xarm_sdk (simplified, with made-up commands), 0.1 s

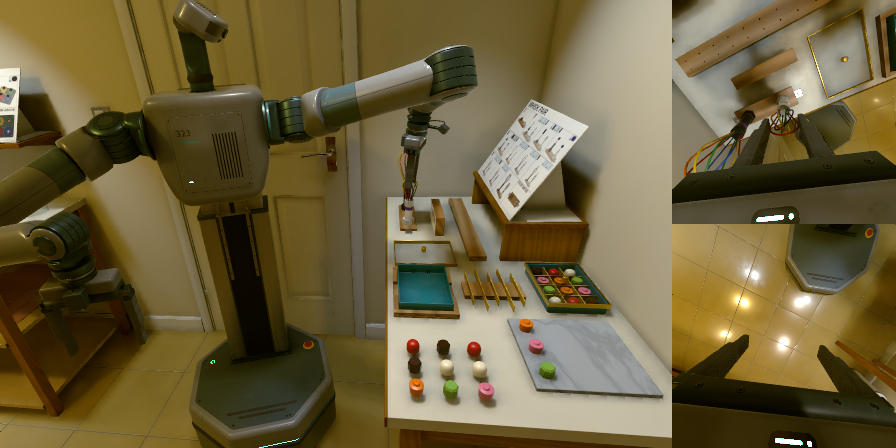R 465 -236 78, 0 0 -100, 0 100 0, 128. L 1 608 170, -5 -8 -100, 84 -55 0, 52. Base. Camera 1152 160 635, -88 14 -45, 18 98 -6
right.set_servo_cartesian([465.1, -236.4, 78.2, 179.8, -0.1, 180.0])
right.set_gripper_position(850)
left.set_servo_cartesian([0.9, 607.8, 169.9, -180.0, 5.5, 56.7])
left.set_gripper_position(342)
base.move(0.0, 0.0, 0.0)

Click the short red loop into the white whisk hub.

right.set_servo_cartesian([465.3, -236.3, 78.1, 179.8, 0.0, 180.0])
left.set_servo_cartesian([0.8, 607.6, 158.2, -180.0, 5.5, 56.7])
left.set_gripper_position(276)
base.move(0.0, 0.1, 0.0)
